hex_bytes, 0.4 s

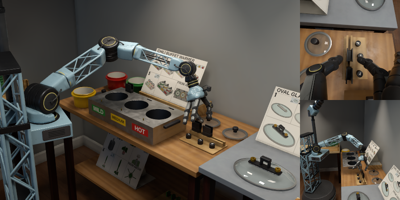R 297 933 1968, 33 85 -41, -73 -4 -69, 42, tips 0 -33 175, 30 125 157, 0 32 178, -30 125 157. Base. Camera 1066, 0 39 92, 100 0 0

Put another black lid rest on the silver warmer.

810803855800800800BF28008128058008008008007DB7F9800800800800800800
